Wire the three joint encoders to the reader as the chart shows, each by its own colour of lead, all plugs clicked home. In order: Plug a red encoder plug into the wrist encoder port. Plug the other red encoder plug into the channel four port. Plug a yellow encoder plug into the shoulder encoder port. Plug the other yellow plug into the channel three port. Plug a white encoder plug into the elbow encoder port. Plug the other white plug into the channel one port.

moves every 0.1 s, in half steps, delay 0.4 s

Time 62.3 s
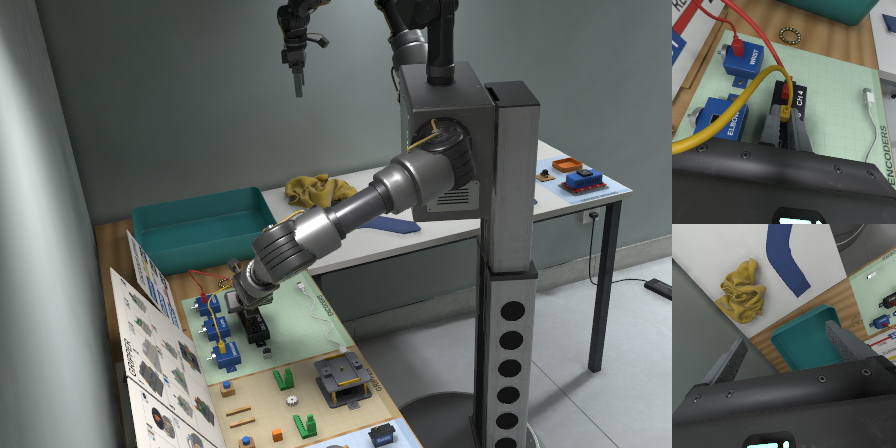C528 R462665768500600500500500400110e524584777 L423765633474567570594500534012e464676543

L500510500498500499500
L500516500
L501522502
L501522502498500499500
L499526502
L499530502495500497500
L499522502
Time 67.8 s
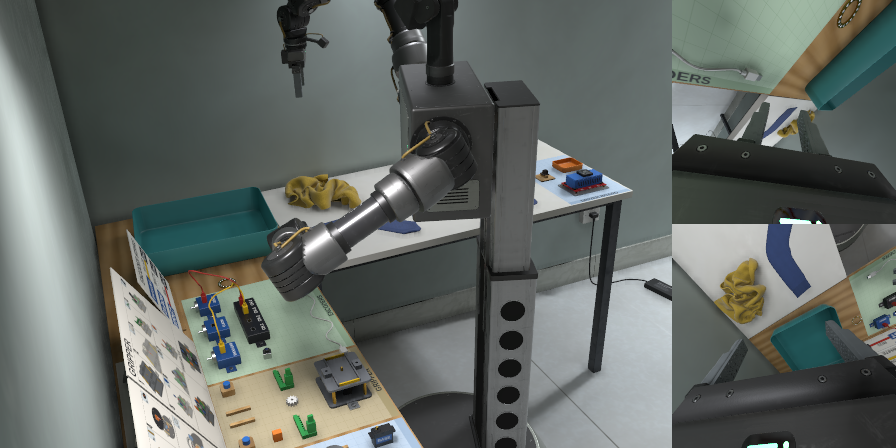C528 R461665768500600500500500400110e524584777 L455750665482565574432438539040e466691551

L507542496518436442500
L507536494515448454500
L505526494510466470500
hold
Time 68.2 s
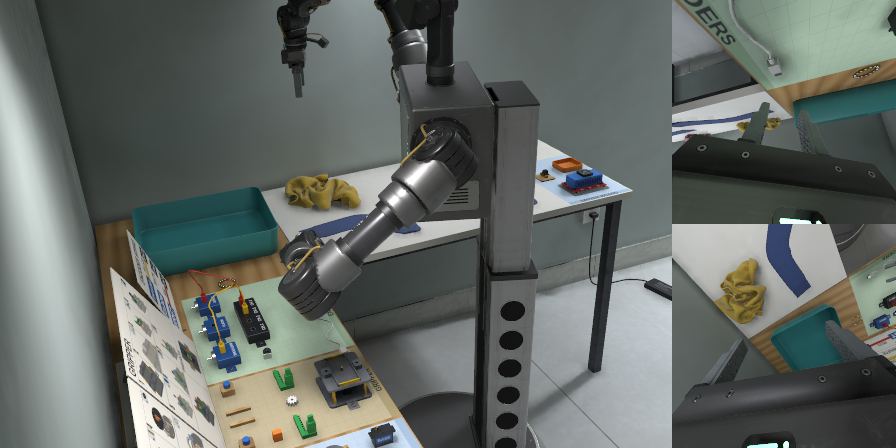C528 R461665768500600500500500400110e524584777 L457757667476563574405471494040e473703552

L500504500501496496500
hold
hold
L497520503
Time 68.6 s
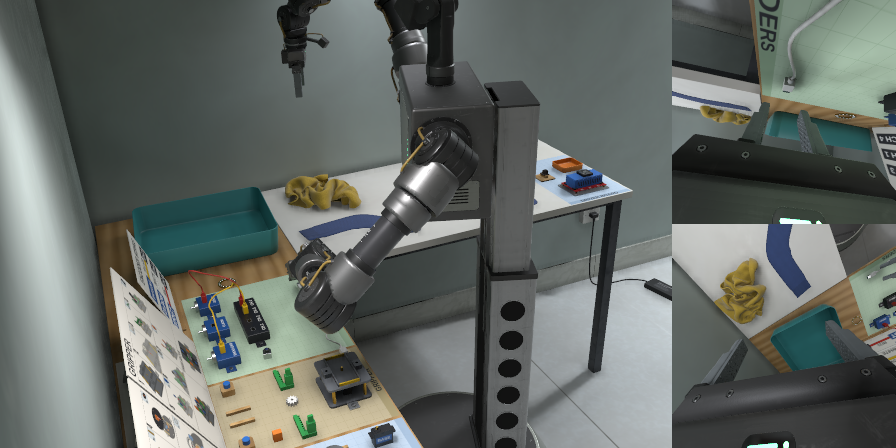C528 R461665768500600500500500400110e524584777 L458763666471564571407499463040e481712552

L496540507500502500500
L496552507
L497542505500502500500
L499528502
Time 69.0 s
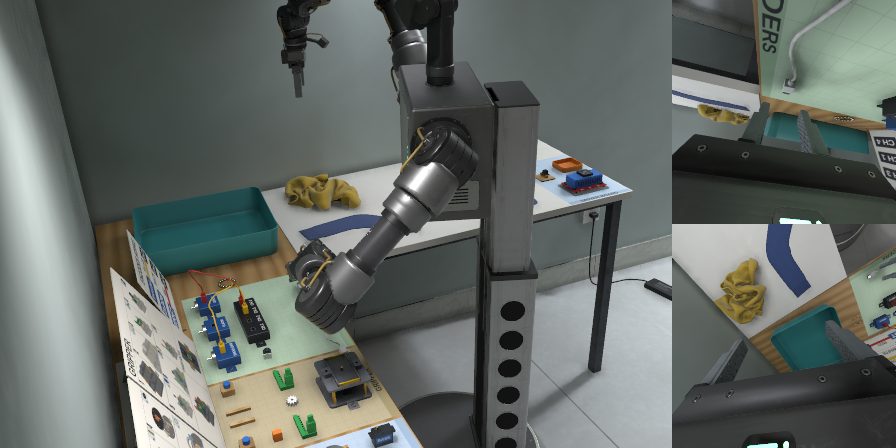C528 R461665768500600500500500400110e524584777 L458764666471565571407500463040e481712552

L500514500
L502506499
hold
hold
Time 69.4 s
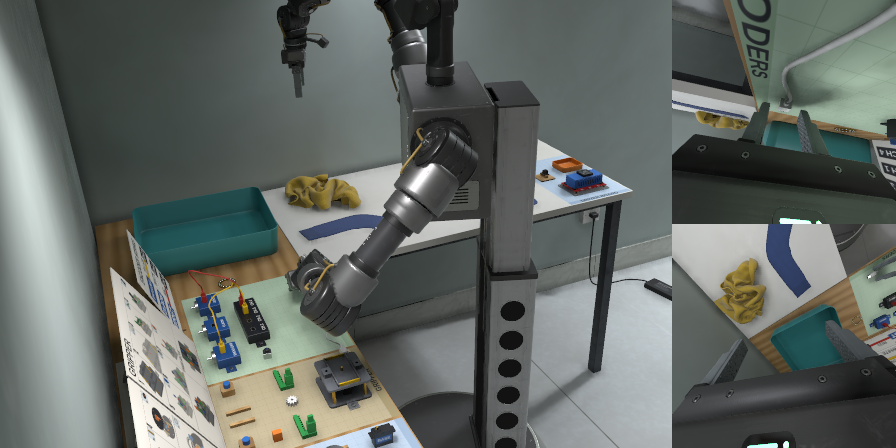C528 R461665768500600500500500400110e524584777 L457772667473565571407500464040e483716554

L500500500500500500460
hold
hold
hold
hold
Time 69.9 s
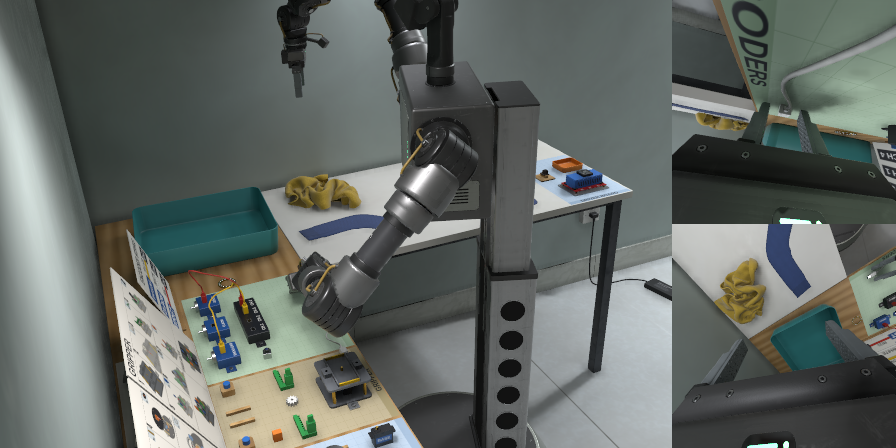C528 R461665768500600500500500400110e524584777 L457773667472565571407500464040e484716555

hold
hold
hold
L498476492493506504500e476474497
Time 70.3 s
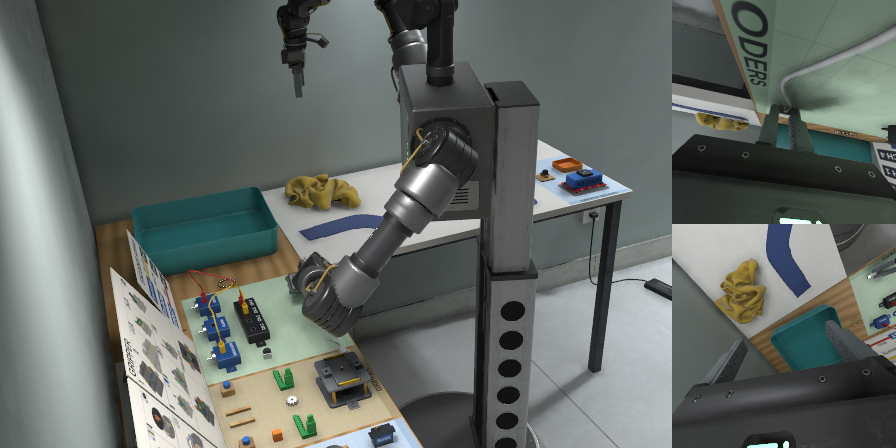C528 R461665768500600500500500400110e524584777 L457774667473565571407500464016e484717555

L495452483485512507500
L489442470478518511500
L485454458474520510500
L479466444471522513500
L475474432469524514500
L474480428467524514500
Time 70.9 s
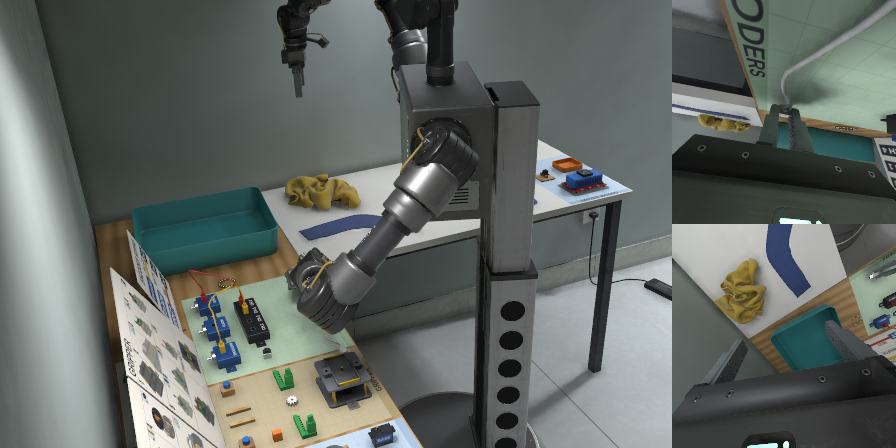C528 R461665768500600500500500400110e524584777 L457769666473567570406497467015e480712554

L474480426467524514500
L474480426467524514500e464424490
L474480426466526512500e468428491
L472478427466526512500e471430494
